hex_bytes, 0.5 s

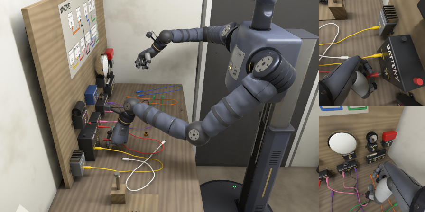R -96 546 1321, -25 84 -47, -71 17 68, 10, tips 18 29 107, 18 65 108, 6 43 75, -10 40 66, -21 39 60. L -230 741 935, -58 68 44, -6 -58 81, 1, tips 17 -34 107, 20 -56 108, 7 -45 63, -10 -43 56, -22 -42 51. Base. Camera 781, 1 51 86, 100 -1 0

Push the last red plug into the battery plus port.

800800800800800800E2E80080080080080080080080080080080080080080080088780E8808467CD776FF3800800800800800800800800800800800800800800800800800800
